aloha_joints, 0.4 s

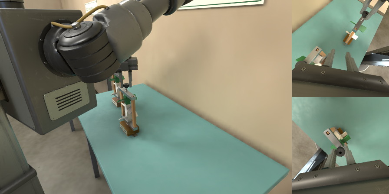R joints 115 11 -104 129 -68 13 -13, 381 -82 251, 1 0 -100, 64 -77 0, 27. L joints 98 45 -99 118 -45 14 77, 467 114 255, -3 -64 -77, -100 4 0, 34. Torso joints 738. Base. Camera -171 -559 531, 75 50 -43, 55 -84 -2
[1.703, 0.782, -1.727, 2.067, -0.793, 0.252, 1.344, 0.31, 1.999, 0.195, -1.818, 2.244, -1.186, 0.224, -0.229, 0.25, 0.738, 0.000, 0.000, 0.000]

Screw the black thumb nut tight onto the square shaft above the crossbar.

[1.703, 0.782, -1.727, 2.067, -0.793, 0.252, 1.344, 0.31, 1.981, 0.189, -1.828, 2.243, -1.185, 0.202, -0.227, 0.20, 0.738, 0.000, 0.000, 0.000]
